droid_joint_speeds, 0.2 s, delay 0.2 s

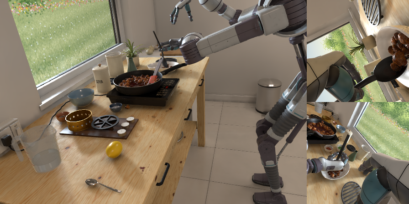R joints 73 57 -21 106 79 -92 -2, 681 -366 1214, 0 -1 -100, 82 57 -1, 119, tips 21 -14 152, 30 130 154, 6 130 155. L joints 90 7 -91 93 -17 -96 10, 788 -132 1057, 69 72 -14, -73 68 -6, 13, tips 21 -38 153, 29 -71 154, 6 -73 154. Torso joints 497. Base. Camera 260 1503 1461, 33 -84 -43, -94 -32 -10

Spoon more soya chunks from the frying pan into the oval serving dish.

[0.01, 0.00, 0.00, 0.00, 0.00, -0.01, 0.01, 0.00, 0.000, 0.000, 0.000, 0.000, 0.000, 0.000, 0.000, 0.000, 0.000, -0.09, -0.22, -0.33, -0.26, -0.79, -0.19, -0.43, 1.00, 0.000, 0.000, 0.000, 0.000, 0.000, 0.000, 0.000, 0.000, 0.000, -0.002, 0.000, 0.000, 0.00]
